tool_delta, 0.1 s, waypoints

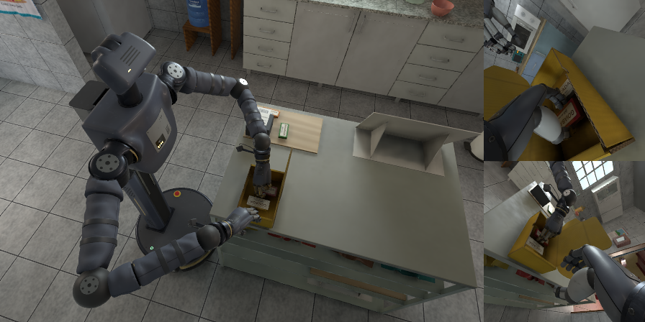R 26 968 385, 43 90 3, 46 -24 86, 39, tips 15 20 124, 21 74 125, 4 74 125, -13 75 121, -27 77 109. L 102 1102 606, 30 95 -9, 28 0 96, 41, tips 15 -18 124, 24 -75 125, 6 -73 126, -10 -43 56, -22 -42 51. Base. Camera 2002, 1 83 56, 100 -1 0

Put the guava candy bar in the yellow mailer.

R500500500500500500501t500501500i500500500m500500500r500499500l500500500 L503500509500500500485t499490498i500500500m500511497r500501500l500500500 B500500500
